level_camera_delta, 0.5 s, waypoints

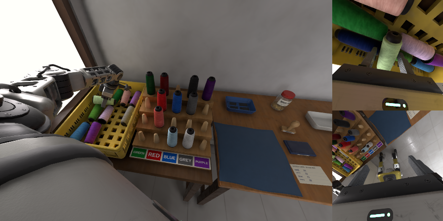R 260 13 176, 0 100 0, 83 0 -56, 110. L -353 517 539, -52 86 -5, 10 0 -100, 58. Base. Head 34 48. Camera 584, 0 74 67, 100 0 0

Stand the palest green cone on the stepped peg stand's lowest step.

R500500500 L500499499500500500475 B500500500 E500500
